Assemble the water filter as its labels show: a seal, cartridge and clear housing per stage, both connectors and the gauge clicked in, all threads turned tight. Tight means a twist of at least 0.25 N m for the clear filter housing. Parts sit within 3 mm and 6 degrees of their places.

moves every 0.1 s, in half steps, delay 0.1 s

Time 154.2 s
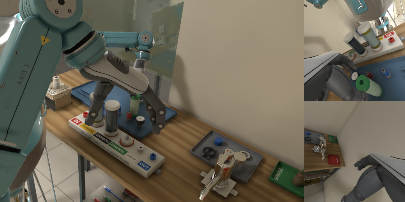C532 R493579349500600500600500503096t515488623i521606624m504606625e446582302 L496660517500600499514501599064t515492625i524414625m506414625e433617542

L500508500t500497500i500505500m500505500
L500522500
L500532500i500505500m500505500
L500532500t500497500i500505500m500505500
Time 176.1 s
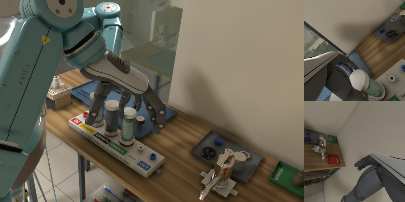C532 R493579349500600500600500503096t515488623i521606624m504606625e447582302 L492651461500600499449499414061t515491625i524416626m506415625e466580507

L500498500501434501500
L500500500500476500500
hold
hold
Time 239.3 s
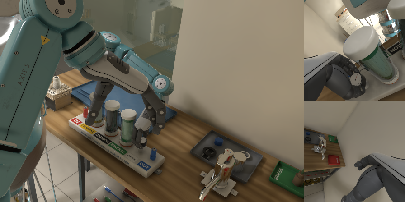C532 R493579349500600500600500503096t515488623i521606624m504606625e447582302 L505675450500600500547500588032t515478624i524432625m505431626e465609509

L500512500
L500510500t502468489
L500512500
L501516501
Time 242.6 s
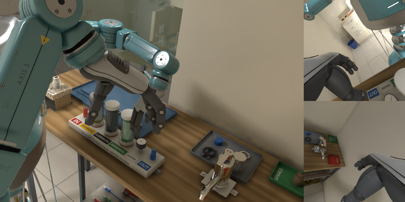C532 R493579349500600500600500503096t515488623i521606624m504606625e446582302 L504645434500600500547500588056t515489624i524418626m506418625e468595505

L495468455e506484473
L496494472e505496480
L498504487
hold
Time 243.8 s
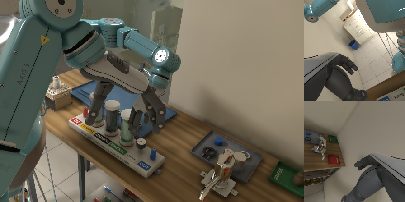C532 R493579349500600500600500503096t515488623i521606624m504606625e446582302 L503640426500600500547500588056t515489624i524418626m506418625e470591498

done
